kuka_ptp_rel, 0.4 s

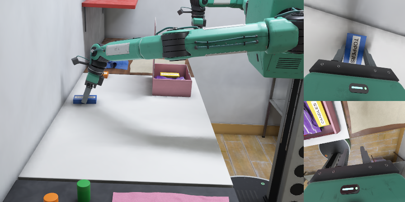R joints 83 100 -78 139 94 -92 39, 324 -433 192, 0 0 -100, -1 -100 0, 36. L joints 81 -2 -103 39 78 -62 53, 824 7 21, 34 4 -94, 10 -99 -1, 54. Torso joints 616. Base. Camera 551 1363 570, -1 -93 -38, -100 -1 4

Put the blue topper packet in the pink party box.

L: PTP_REL {A1 4.05, A2 3.84, A3 -1.56, A4 9.17, A5 1.43, A6 -1.96, A7 5.03}
L: GRIP(51.7)
